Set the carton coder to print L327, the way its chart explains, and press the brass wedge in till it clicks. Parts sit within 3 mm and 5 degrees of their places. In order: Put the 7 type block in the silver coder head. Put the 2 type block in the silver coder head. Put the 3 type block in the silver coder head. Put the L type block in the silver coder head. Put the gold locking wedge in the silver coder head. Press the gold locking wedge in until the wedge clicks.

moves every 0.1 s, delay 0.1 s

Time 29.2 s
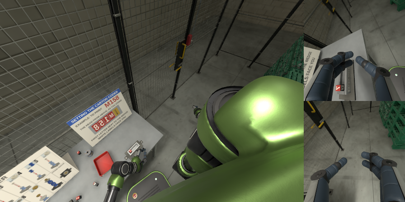C553 R609701382542558570581511442035t500474646i512525647m488526647e542657271 L488714304536557574550555433005t500512645i512489646m488490646e439654193 E470553

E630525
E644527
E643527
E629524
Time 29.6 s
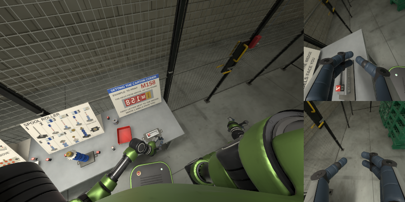C558 R670699308571558540541511410035t500474646i512525647m488526647e556655246 L526712301568557546509555417005t500512645i512489646m488490646e427652230 E500558

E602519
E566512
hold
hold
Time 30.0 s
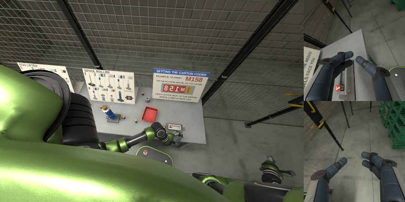C563 R686698234581558507501511401035t500474646i512525647m488526647e556654223 L551711286581557514475555420005t500512645i512489646m488490646e432651260 E524563

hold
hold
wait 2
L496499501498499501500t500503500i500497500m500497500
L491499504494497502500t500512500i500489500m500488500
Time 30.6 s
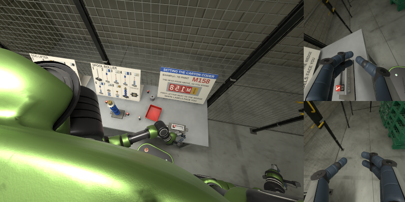C563 R686698228581558505498511401035t500474646i512525647m488526647e556653221 L553711284581557512473555421005t500512645i512489646m488489646e433651262 E526563

L480499511486492504500t500514500i500486500m500486500
L470499517477486506500
L460499523470481509500
L455499526467478511500
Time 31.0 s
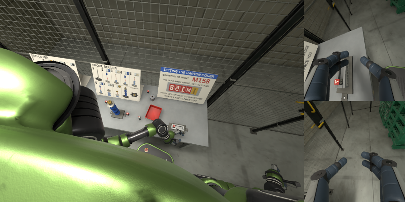C563 R685698228581558505498511401035t500474646i512525647m488526647e555653221 L548711287579561510476545414030t500524645i512477646m488477646e432650260 E526563

L453499528466476512500
L452499529466474513500
L451499529467472513500
L450499529468471514500
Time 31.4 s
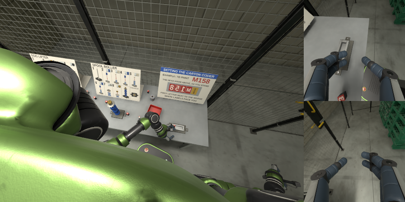C563 R686698228581558505498511401035t500474646i512525647m488526647e556653221 L534711295569573504496510401034t500526645i512475646m488475646e435650253 E526563

L450499529469470515500
L450499529470469516500
L451499529472468517500
L451499529473467518500
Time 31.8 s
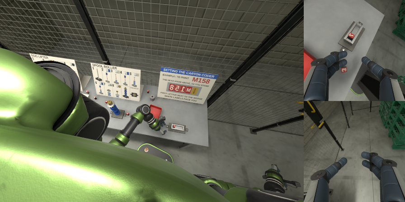C563 R686698228581558505498511401035t500474646i512525647m488526647e556653221 L519711304557582498527478406034t500526645i512475646m488475646e442650248 E526563

L451500529475467519500
L451500529476466520500
L450500529477466520500
L450500529479465521500
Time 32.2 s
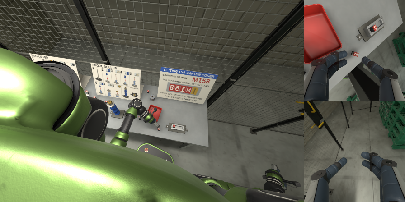C563 R686698228581558505498511401035t500474646i512525647m488526647e556653221 L504711313542590491561464430034t500526645i512475646m488475646e448651248 E526563

L450500530480464522500
L451500530482464523500
L451502530484464523500
L453505529486464523500
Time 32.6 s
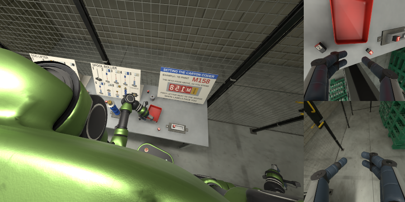C563 R686698228581558505498511401035t500474646i512525647m488526647e556653221 L487711322525595482591470471034t500526645i512475646m488475646e453652253 E526563

L458511525488467522500
L465515521490470520500
L475517515493477517500
L483518509495483513500
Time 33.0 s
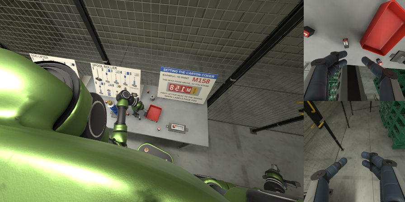C563 R686698228581558505498511401035t500474646i512525647m488526647e556653221 L476714329513596476599488503034t500526645i512475646m488475646e454653257 E526563

L491521505498490508500
L495524502
L498519500
L498512499
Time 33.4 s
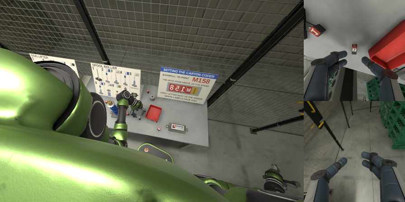C563 R686698228581558505498511401035t500474646i512525647m488526647e556653221 L472720332506596473598499518034t500526645i512475646m488475646e454653259 E526563

L499505499
hold
hold
hold
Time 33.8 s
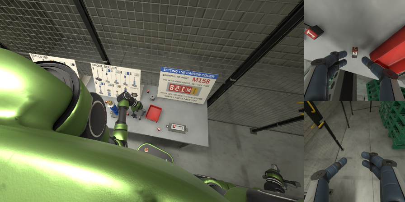C563 R686698228581558505498511401035t500474646i512525647m488526647e556653221 L471723332505596473598500519034t500526645i512475646m488475646e454653259 E526563

L500503498
L500506497
L501513495500499500500
L501518495t500496500i500504500m500503500
L501520496t500495500m500504500
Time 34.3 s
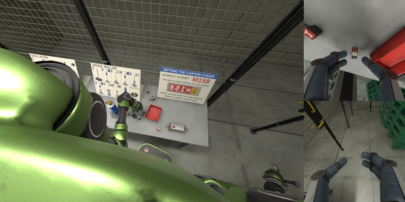C563 R686698228581558505498511401035t500474646i512525647m488526647e556653221 L472725331505596473598500519034t500526645i512475646m488475646e454653259 E526563

L500518498i500504500m500504500
L499513499i500501500m500501500
L499507499t500495498i500504499m500504499
Lt500499500i500501500m500501500
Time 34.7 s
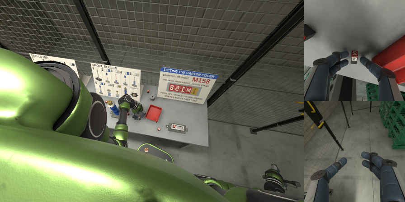C563 R686698228581558505498511401035t500474646i512525647m488526647e556653221 L472731330506596473598500520026t500522645i512478646m488479646e454653259 E526563

Lt500496499i500503500m500503500
Lt500497501i500503501m500503501
Li500504501m500504501
Lt500497501i500504500m500504500
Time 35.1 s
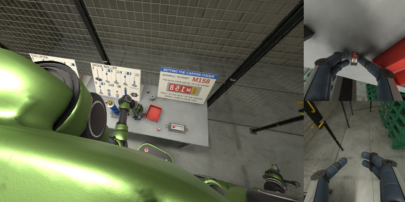C563 R686698228581558505498511401035t500474646i512525647m488526647e556653221 L472731330506596473598500520017t500517645i512482647m488482647e454653259 E526563

Lt500496500i500505500m500505500
Lt500495500i500505500m500506500
Lt500499500i500501500m500501500
Lt500496498i500503498m500503498
Lt500493496i500505497m500505497
Lt500492497i500506498
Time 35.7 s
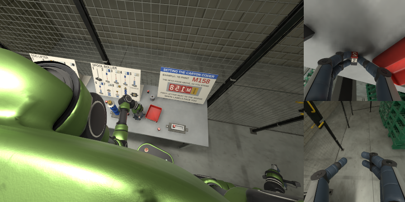C563 R686698228581558505498511401035t500474646i512525647m488526647e556653221 L472731330505596473598500520013t500515646i512485647m488485647e454653259 E526563

Lm500506498
Lt500496499i500504499m500504499
hold
hold
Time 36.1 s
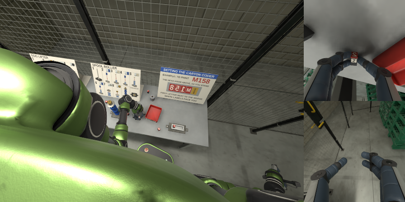C563 R686698228581558505498511401035t500474646i512525647m488526647e556653221 L472731330506596473598500520012t500514645i512485647m488485646e454653259 E526563

L499497500t500495498
L499492500
L499485500
L500478499501501499500
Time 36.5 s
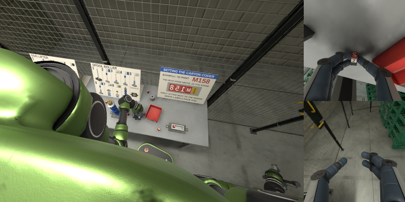C563 R686698228581558505498511401035t500474646i512525647m488526647e556653221 L472731330506596473598500520012t500514645i512485647m488485647e454653259 E526563

L504466500508504495500
L511455503515509491500
L525455508522513487500
L540462514527515486500i500505498m500505498
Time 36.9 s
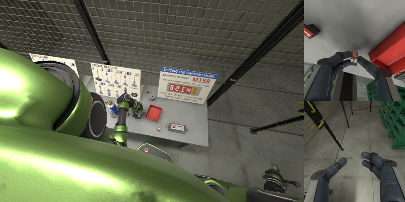C563 R686698228581558505498511401035t500474646i512525647m488526647e556653221 L473722331508597479599495516012t500514645i512485647m488485647e455652255 E526563

L553475518529516485500t500494498m500506498
L560486521530516486500t500493498i500506498
L564493521531516487500m500506498
L566498519532516488500
